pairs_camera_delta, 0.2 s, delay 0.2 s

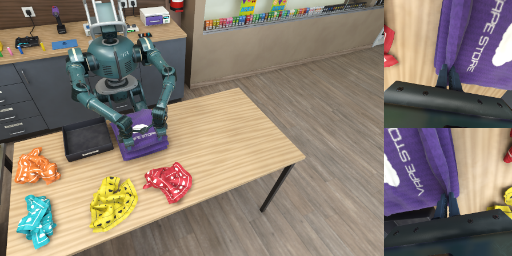R -350 107 1285, -11 62 78, 41 74 -53, 7. L -191 56 1351, -10 63 77, -42 -73 54, 7. Base. Camera 1102, 6 -69 -72

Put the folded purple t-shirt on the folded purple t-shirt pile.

R: position x=+1 y=+3 z=+0 rotation rx=-0.3 ry=-0.1 rz=+0.1 grip=+1 | L: position x=+1 y=+3 z=+0 grip=-1 | base forward=+0 left=+0 turn_left=+0.0
